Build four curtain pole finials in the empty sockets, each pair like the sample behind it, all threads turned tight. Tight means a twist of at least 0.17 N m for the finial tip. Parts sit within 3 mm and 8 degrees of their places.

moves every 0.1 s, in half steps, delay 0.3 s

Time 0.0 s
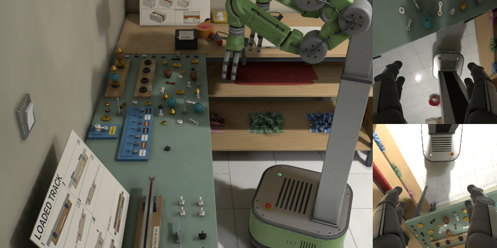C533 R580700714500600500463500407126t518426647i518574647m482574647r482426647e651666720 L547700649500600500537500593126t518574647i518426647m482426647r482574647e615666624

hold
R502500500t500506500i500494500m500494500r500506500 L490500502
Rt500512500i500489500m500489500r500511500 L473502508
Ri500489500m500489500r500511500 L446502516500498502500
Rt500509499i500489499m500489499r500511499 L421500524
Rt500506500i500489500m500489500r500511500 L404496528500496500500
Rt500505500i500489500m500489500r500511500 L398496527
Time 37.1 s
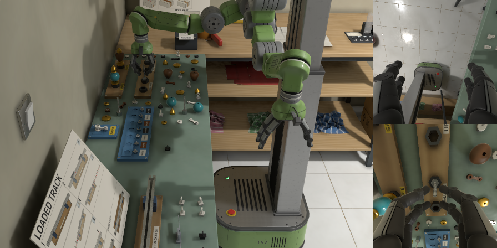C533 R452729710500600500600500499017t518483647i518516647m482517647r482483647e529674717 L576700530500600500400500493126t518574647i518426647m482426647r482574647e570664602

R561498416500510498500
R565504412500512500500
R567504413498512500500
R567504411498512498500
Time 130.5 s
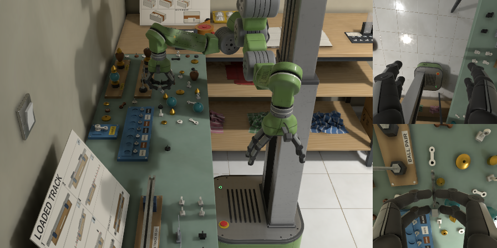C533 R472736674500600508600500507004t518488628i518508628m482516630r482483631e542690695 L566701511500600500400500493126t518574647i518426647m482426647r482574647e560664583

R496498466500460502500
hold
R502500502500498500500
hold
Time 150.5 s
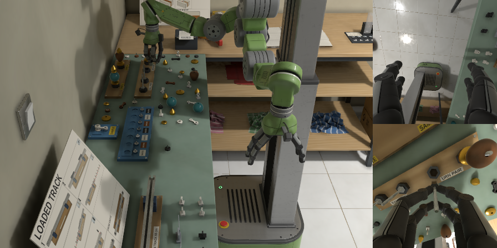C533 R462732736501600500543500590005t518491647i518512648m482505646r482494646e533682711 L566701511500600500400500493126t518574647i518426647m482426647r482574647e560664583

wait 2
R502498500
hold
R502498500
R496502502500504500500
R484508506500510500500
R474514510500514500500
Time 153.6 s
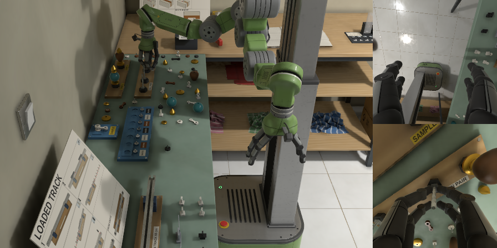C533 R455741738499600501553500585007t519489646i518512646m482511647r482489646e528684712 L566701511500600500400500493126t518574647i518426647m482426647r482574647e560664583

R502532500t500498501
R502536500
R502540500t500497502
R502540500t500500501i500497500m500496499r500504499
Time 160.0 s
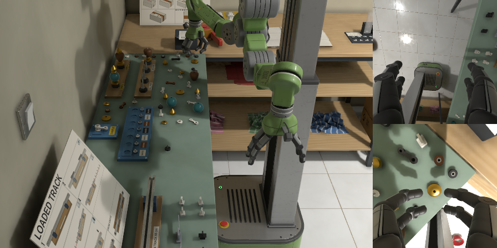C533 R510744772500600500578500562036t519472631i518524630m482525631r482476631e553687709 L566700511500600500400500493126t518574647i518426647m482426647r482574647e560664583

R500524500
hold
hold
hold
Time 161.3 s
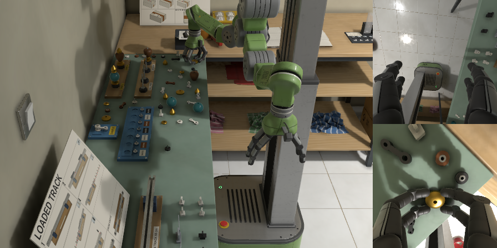C533 R510753772500600500578500562019t519483631i518518631m482518632r482483632e553689708 L566701511500600500400500493126t518574647i518426647m482426647r482574647e560664583

Rt500501500i500494498m500495498r500507497
hold
hold
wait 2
R500502500r500508496
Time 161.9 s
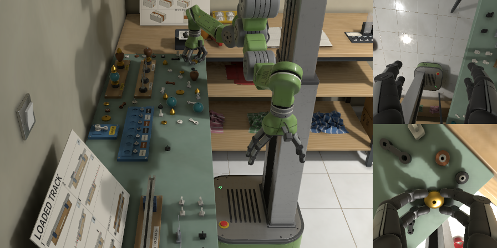C533 R510753772500600500578500562020t519481630i518517630m482515630r482482631e553689708 L566700511500600500400500493126t518574647i518426647m482426647r482574647e560664583

hold
Rt500501499i500494497
Rt500502499i500493497m500494497r500509496
Ri500492496m500493496r500510495
R500498500t500503499
R496482498
R488464496
R466450484
R442446467
R424450451
R415458441
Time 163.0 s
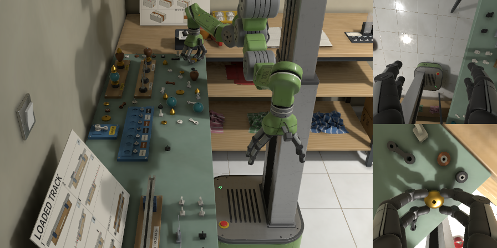C533 R508748771500600500578500562019t519481630i518517630m482515630r482482631e553688708 L566700511500600500400500493126t518574647i518426647m482426647r482574647e560664583

R413464435
R415468431
R419470425
R423470421
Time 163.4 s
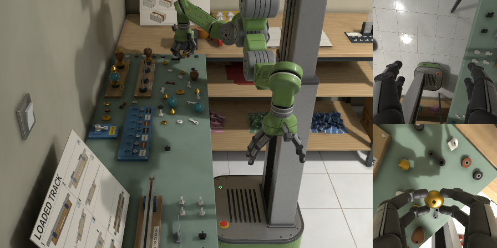C533 R494740762500600501578499562019t519481630i518517630m482515630r482482631e550686709 L566700511500600500400500493126t518574647i518426647m482426647r482574647e560664583

R429470417
R433470413
R437468409
R441468407
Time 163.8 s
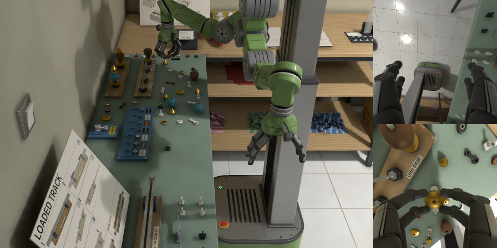C533 R474732744500600501578499562019t519481630i518517630m482515630r482482631e541684709 L566700511500600500400500493126t518574647i518426647m482426647r482574647e560664583

R449470408
R455474412
R467480430
R478486452
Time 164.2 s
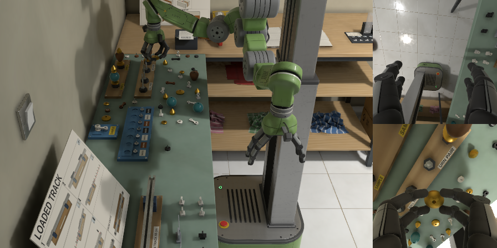C533 R461726725500600501578499562019t519481630i518517630m482515630r482482631e533681707 L566700511500600500400500493126t518574647i518426647m482426647r482574647e560664583

R492492476
hold
hold
hold
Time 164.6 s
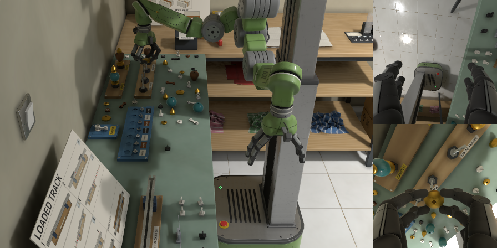C533 R455723712500600501578499562019t519481630i518517630m482515630r482482631e529680704 L566701511500600500400500493126t518574647i518426647m482426647r482574647e560664583

hold
hold
hold
hold
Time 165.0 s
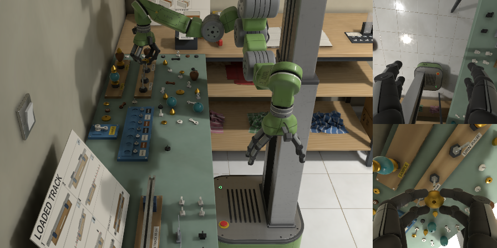C533 R454723711500600500578500562019t519481630i518517630m482515630r482482631e529680704 L566700511500600500400500493126t518574647i518426647m482426647r482574647e560664583

hold
R494504514
R488510524
R488516522
R494520514
R500520506
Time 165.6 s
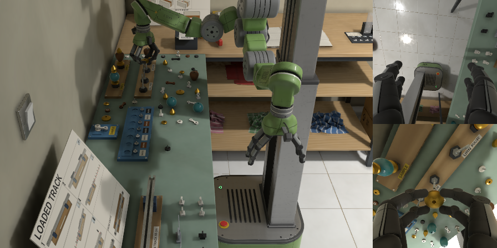C533 R453724713500600500578500562019t519481630i518517630m482515630r482482631e527680705 L566701511500600500400500493126t518574647i518426647m482426647r482574647e560664583

R502514502
R502514500
R502518500
R502532500
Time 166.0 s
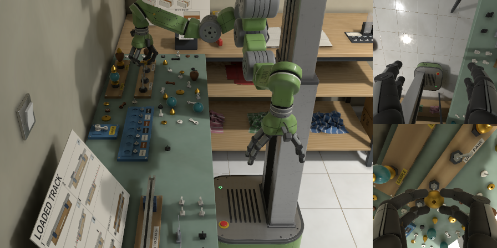C533 R452728715500600500578500562019t519481630i518517630m482515630r482482631e527681705 L566700511500600500400500493126t518574647i518426647m482426647r482574647e560664583

R502544502
R502554502
R502556502
R502546502
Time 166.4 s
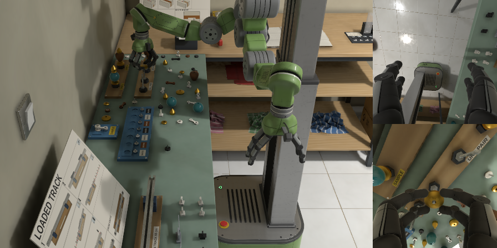C533 R452734715500600500578499562019t519481630i518517630m482515630r482482631e527684705 L566701511500600500400500493126t518574647i518426647m482426647r482574647e560664583

R502532500i500494497m500495498r500508496
R502516502t500501499i500498499m500498499r500503499
Rt500499500i500501500m500501500r500499500
Rt500498500
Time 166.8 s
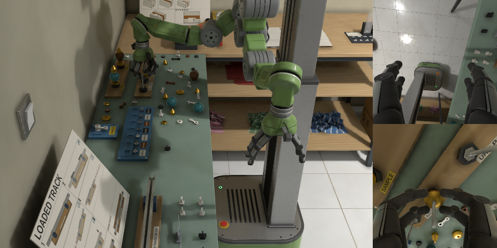C533 R452744715500600500578499562019t519481630i518517630m482515630r482482631e528687705 L566701511500600500400500493126t518574647i518426647m482426647r482574647e560664583

Rt500497500i500503500m500503500r500498500
Rt500497500i500503500m500503500r500497500
Rt500497500i500504500m500504500r500496500
Ri500504500m500504500
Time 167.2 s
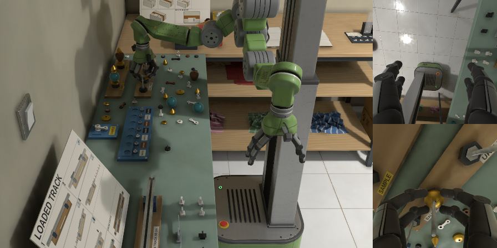C533 R452745715500600500578500562023t519479630i518518630m482517630r482481631e528687705 L566701511500600500400500493126t518574647i518426647m482426647r482574647e560664583

Rm500504500
Rt500500501r500499499
Rr500500499
hold
hold
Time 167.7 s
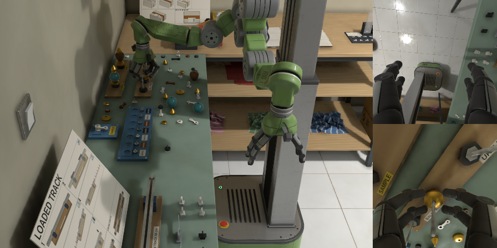C533 R452745715500600500578500562030t519477630i518523631m482522630r482477631e528687705 L566701511500600500400500493126t518574647i518426647m482426647r482574647e560664583

R502480500t500495500i500505500m500506500r500495500
R502456500t500492500i500508500m500509500r500491500
R504428498r500492500
R508414494i500505500
R524428478
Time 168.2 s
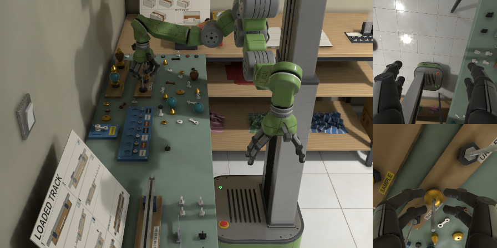C533 R452741715500600500578500562037t519473631i518526631m482526630r482474631e528686705 L566700511500600500400500493126t518574647i518426647m482426647r482574647e560664583

R544452458
R565478439
R579496425
R585508417
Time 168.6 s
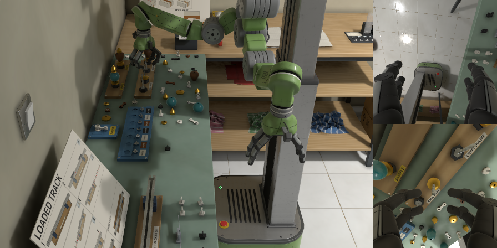C533 R456727711499600501578500562046t519469631i518531631m482531630r482469631e532682704 L566701511500600500400500493126t518574647i518426647m482426647r482574647e560664583

R587512417
R587516417
R587518417
R585518417
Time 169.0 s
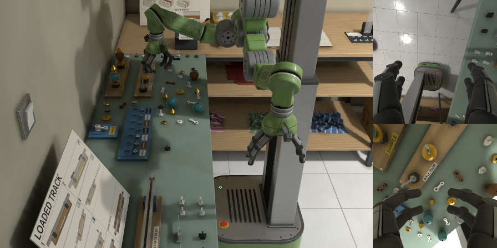C533 R473727694499600501578500562046t519469631i518531631m482531630r482469631e547685700 L566701511500600500400500493126t518574647i518426647m482426647r482574647e560664583

R587520419
R587518419
R585518419
R583518419
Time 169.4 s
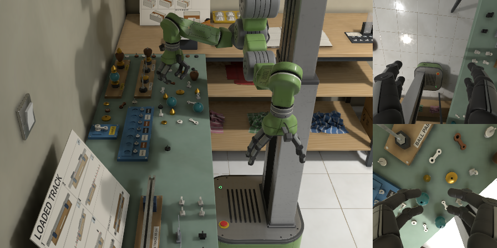C533 R490730677499600501578500562046t519469631i518531631m482531630r482469631e560688702 L566701511500600500400500493126t518574647i518426647m482426647r482574647e560664583

R579516425
R563512443
R542510460
R522506478
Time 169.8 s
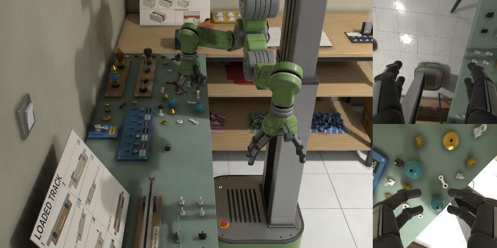C533 R507734660499600501578500562046t519469631i518531631m482531630r482469631e565690707 L566701511500600500400500493126t518574647i518426647m482426647r482574647e560664583

hold
hold
hold
R500516502
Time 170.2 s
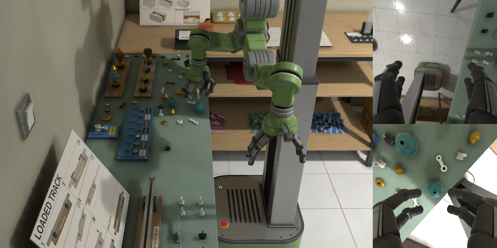C533 R513735654500600501578500562046t519469631i518531631m482531630r482469631e564691708 L566701511500600500400500493126t518574647i518426647m482426647r482574647e560664583

R500536502
R500552504
R500558504
R500548502
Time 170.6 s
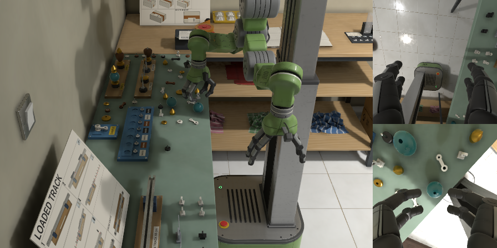C533 R513739654500600501578500562046t519469631i518531631m482531630r482469631e565692708 L566701511500600500400500493126t518574647i518426647m482426647r482574647e560664583

R502532500
R502516502
R500506502
hold
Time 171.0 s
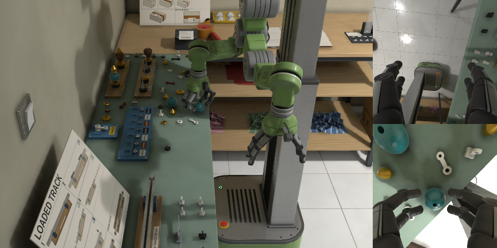C533 R513748654500600501578500562046t519469631i518531631m482531630r482469631e565694709 L566701511500600500400500493126t518574647i518426647m482426647r482574647e560664583

Rt500501500i500497500m500497500r500503500
Rt500507500i500492500m500492500r500508500
Rt500512500i500488500m500488500r500512500
Rt500512500i500488500m500488500r500512500
Rt500509500i500495500m500495500r500505500
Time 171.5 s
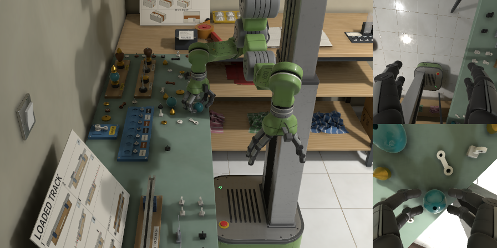C533 R512749654500600500578500562044t519470631i518530631m482530630r482470631e566695709 L566701511500600500400500493126t518574647i518426647m482426647r482574647e560664583

Rt499495500i500499500m500499500r500501500
Rt499496498i500496497m500495497r500504497
Rt500498497i500493496m500492496r500507496
Rt500502498r500508496
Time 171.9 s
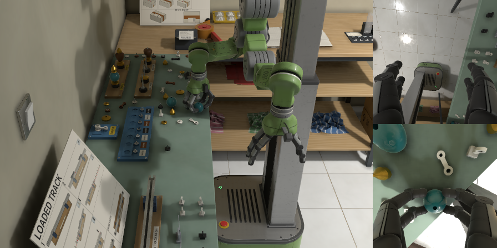C533 R512749654500600500578500562025t519480632i518521631m482522631r482479631e566694709 L566701511500600500400500493126t518574647i518426647m482426647r482574647e560664583

Rt500501499i500495498m500495498r500507497
Rm500495498
hold
hold
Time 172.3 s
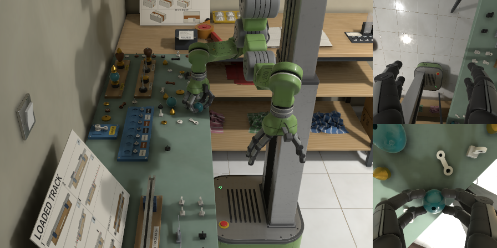C533 R512749654500600500578500562027t518477630i518520630m482521630r482478631e566695709 L566701511500600500400500493126t518574647i518426647m482426647r482574647e560664583

R498482506
R490464512
R472450530
R452446550
R435452563r500508497
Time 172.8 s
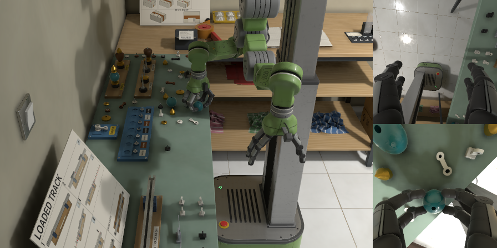C533 R512746655500600500578500562027t518476629i518519630m482521630r482478631e566694709 L566701511500600500400500493126t518574647i518426647m482426647r482574647e560664583

R427460573t500502499i500494497m500494497r500509496
R423466577i500493497m500493497r500510496
R421468577t500503499
R419470579
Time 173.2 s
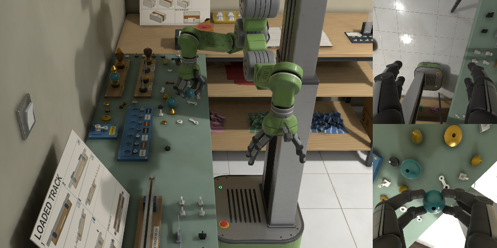C533 R500736667500600500578500562027t518476629i518519630m482521630r482478631e564691705 L566701511500600500400500493126t518574647i518426647m482426647r482574647e560664583

R419470579
R421470579m500492496
R421470579
R421470579
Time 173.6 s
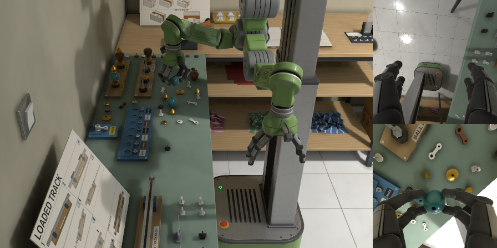C533 R483730683500600500578500562027t518476629i518519630m482521630r482478631e555688701 L566701511500600500400500493126t518574647i518426647m482426647r482574647e560664583

R421470577m500492497r500510495
R425472575
R429472571
R445476557
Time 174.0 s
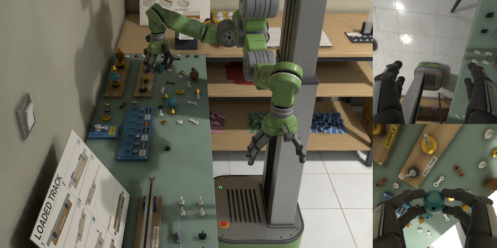C533 R467724699501600500578500562027t518476630i518519630m482521630r482478631e540683701 L566701511500600500400500493126t518574647i518426647m482426647r482574647e560664583

R464484540
R482492520
hold
hold
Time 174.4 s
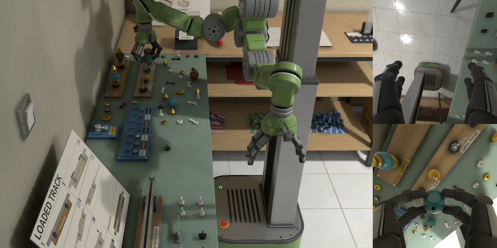C533 R455719711501600500578500562027t518476630i518519630m482521630r482478631e528678704 L566700511500600500400500493126t518574647i518426647m482426647r482574647e560664583

hold
hold
hold
R494506514
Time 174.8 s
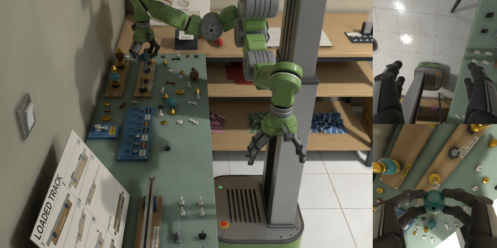C533 R454719712500600500578500562027t518476630i518519630m482521630r482478631e527678704 L566701511500600500400500493126t518574647i518426647m482426647r482574647e560664583

R488514522
R490520520
R496522510
R500520504
R502516500
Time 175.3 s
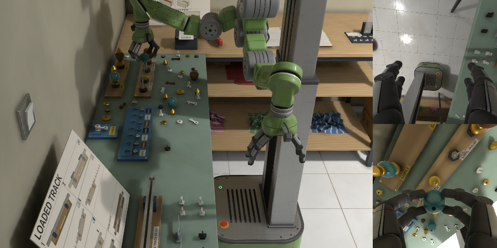C533 R452721714500600500578500562027t518476630i518519630m482521630r482478631e526679705 L566701511500600500400500493126t518574647i518426647m482426647r482574647e560664583

R502520500
R502528500
R502544502
R502554502
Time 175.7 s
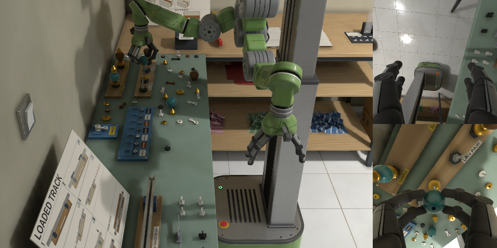C533 R452725715500600500578500562027t518476630i518519630m482521630r482478631e526681705 L566700511500600500400500493126t518574647i518426647m482426647r482574647e560664583

R502550502
R502536502t500502500i500495498m500494498r500508497
R504518502t500501500i500498499m500498499r500503499
Rt500499500i500501500m500501500r500499500
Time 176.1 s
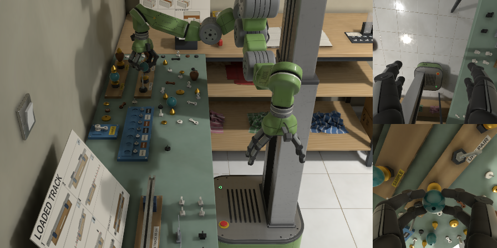C533 R452735715500600500578499562027t518476630i518519630m482521630r482478631e527685705 L566701511500600500400500493126t518574647i518426647m482426647r482574647e560664583

Rt500498500
Rt500497500i500503500m500502500r500498500
Rt500497500i500503500m500503500r500497500
Rt500497500i500504500m500504500r500496500
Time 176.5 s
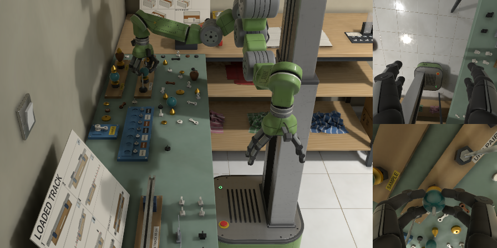C533 R452739715500600500578500562028t518476630i518520630m482521630r482477631e528685705 L566701511500600500400500493126t518574647i518426647m482426647r482574647e560664583

Ri500504500m500504500
Rt500500501i500504500
hold
hold
